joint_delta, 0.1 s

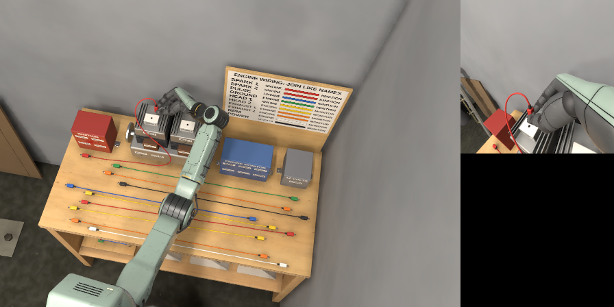R joints 3 61 47 57 -84 -2, 827 185 300, -30 73 -61, 92 39 1, 1, tips 24 41 149, 22 67 150, 8 54 76, -14 51 67. Torso joints 588. Base. Camera 36 -247 1746, 43 8 -90, 30 -95 6

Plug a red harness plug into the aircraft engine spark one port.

R500491499498511491499t502531488i504476490m500501499r500501499 B500500500
